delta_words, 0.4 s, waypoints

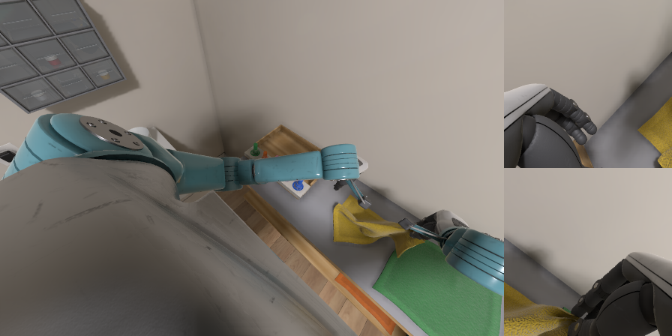R 444 465 122, 10 99 7, 79 -12 60, 3, tips 15 35 125, 22 53 126, 4 52 126. L 289 455 270, 10 99 7, -79 12 -60, 45, tips 15 -16 125, 22 -77 126, 4 -75 126. Base. Camera 583, 0 82 58, 100 0 0

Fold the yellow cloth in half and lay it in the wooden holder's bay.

R right 15 down 46 near 28 tipnear 3 tipleft 5 close 3t501516495i499489496m501495498 L right 5 down 38 near 28 tipnear 3 tipleft 5 open 5t500501500i499498500m500496500 B500500500
